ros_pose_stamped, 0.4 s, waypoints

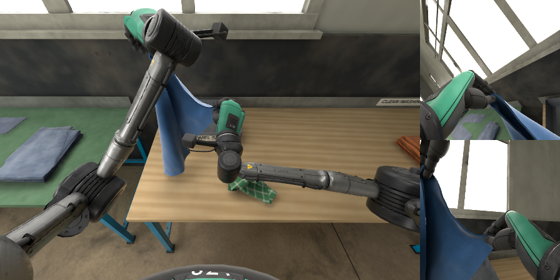R 515 -18 416, 87 28 -40, 49 -43 76, 0, tips 14 41 125, 22 52 126, 2 50 125, -13 47 122, -28 49 109. L 548 147 574, 61 36 -70, -60 -36 -71, 0, tips 15 -42 125, 21 -54 127, 4 -52 127, -13 -47 122, -28 -49 109. Base. Head 0 45. Camera 83 0 704, 71 0 -71, 0 -100 0
right_pose: {position: {x: 0.5150, y: -0.0182, z: 0.4158}, orientation: {x: 0.669, y: 0.501, z: 0.520, w: 0.177}}
right_gripper: {position: 0.0000}
right_thumb: {thumb_x: 0.0144, thumb_y: 0.0413, thumb_z: 0.1245}
right_index: {index_x: 0.0218, index_y: 0.0515, index_z: 0.1260}
right_middle: {middle_x: 0.0024, middle_y: 0.0498, middle_z: 0.1252}
right_ring: {ring_x: -0.0127, ring_y: 0.0466, ring_z: 0.1220}
right_little: {little_x: -0.0275, little_y: 0.0486, little_z: 0.1095}
left_pose: {position: {x: 0.5482, y: 0.1475, z: 0.5745}, orientation: {x: -0.803, y: 0.455, z: -0.194, w: 0.333}}
left_gripper: {position: 0.0000}
left_thumb: {thumb_x: 0.0155, thumb_y: -0.0422, thumb_z: 0.1251}
left_index: {index_x: 0.0212, index_y: -0.0544, index_z: 0.1267}
left_middle: {middle_x: 0.0037, middle_y: -0.0517, middle_z: 0.1269}
left_ring: {ring_x: -0.0125, ring_y: -0.0475, ring_z: 0.1220}
left_little: {little_x: -0.0280, little_y: -0.0494, little_z: 0.1093}
base: {forward: 0.0000, left: 0.0000, turn_left: 0.000}
head: {pan: 0.001, tilt: 0.781}

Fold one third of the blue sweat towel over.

right_pose: {position: {x: 0.5177, y: -0.0504, z: 0.4496}, orientation: {x: 0.651, y: 0.563, z: 0.467, w: 0.202}}
right_thumb: {thumb_x: 0.0196, thumb_y: 0.0788, thumb_z: 0.1037}
right_index: {index_x: 0.0183, index_y: 0.0275, index_z: 0.1143}
right_middle: {middle_x: 0.0048, middle_y: 0.0397, middle_z: 0.1197}
right_ring: {ring_x: -0.0127, ring_y: 0.0465, ring_z: 0.1220}
right_little: {little_x: -0.0275, little_y: 0.0485, little_z: 0.1095}
left_pose: {position: {x: 0.5404, y: 0.1479, z: 0.5718}, orientation: {x: -0.749, y: 0.533, z: -0.231, w: 0.319}}
left_gripper: {position: 0.0004}
left_thumb: {thumb_x: 0.0200, thumb_y: -0.0820, thumb_z: 0.1030}
left_index: {index_x: 0.0192, index_y: -0.0309, index_z: 0.1152}
left_middle: {middle_x: 0.0052, middle_y: -0.0385, middle_z: 0.1197}
left_ring: {ring_x: -0.0125, ring_y: -0.0474, ring_z: 0.1220}
left_little: {little_x: -0.0279, little_y: -0.0502, little_z: 0.1093}
base: {forward: -0.0001, left: 0.0000, turn_left: 0.000}
